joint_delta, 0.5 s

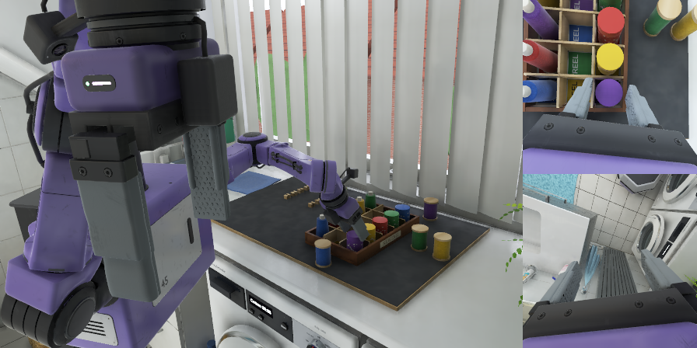R joints 162 -8 -52 59 86 -154 24, 403 -409 494, 0 0 -100, 0 100 0, 94. L joints 111 88 70 135 -81 -115 -46, 426 396 90, 31 39 -87, 78 -63 0, 53. Torso joints 741. Base. Camera 546 -631 622, -32 89 -33, 95 31 -7

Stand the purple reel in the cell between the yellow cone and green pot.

L519475508332449557362500 B500500500
